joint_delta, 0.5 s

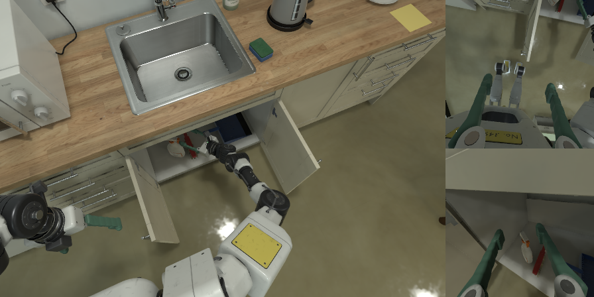R joints 64 50 -51 66 -7 23 50, 745 -408 454, 77 53 -34, 57 -82 0, 75. L joints 169 -5 -81 99 -84 46 -159, 362 -69 910, -8 -1 -100, 0 -100 1, 124. Torso joints 272. Camera 202 -369 1571, 34 -15 -93, -40 -92 0

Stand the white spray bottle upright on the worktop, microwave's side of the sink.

R472492586520451490452500 L496501496501506499501500 T450
